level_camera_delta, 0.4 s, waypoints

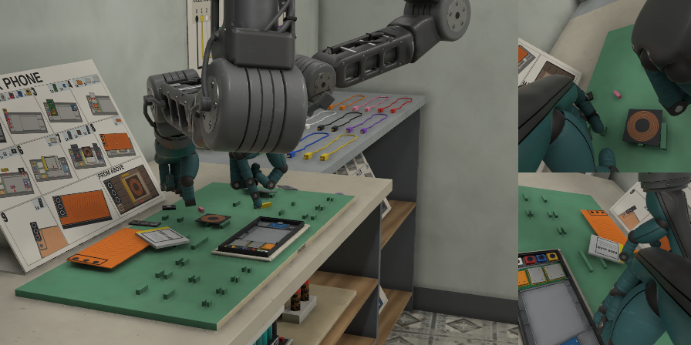R -5 361 1277, 5 99 -14, -95 0 -31, 0, tips 21 44 80, 18 47 124, 6 43 74, -10 40 66. L -121 371 1280, 7 100 -4, 23 -5 -97, 10, tips 17 -29 107, 18 -65 108, 6 -43 74, -10 -40 66. Base. Camera 419, 0 24 97, 100 1 0

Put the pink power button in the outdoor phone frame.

R528486612t500500500i500500500m500500501r501499500 L516512578496477499501t500500500i500500500m500500500r500500500
